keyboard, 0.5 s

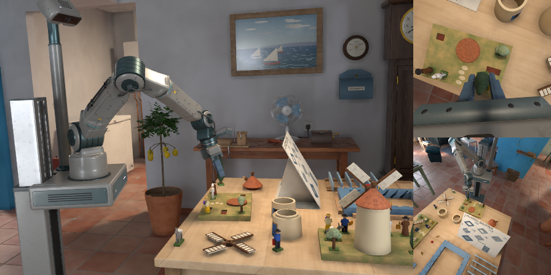R 40 373 1526, 29 95 8, 23 1 -97, 26. Base. Camera 1347, -1 15 99, 100 4 0

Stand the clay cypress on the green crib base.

> d67 f4 w114 e12 x24
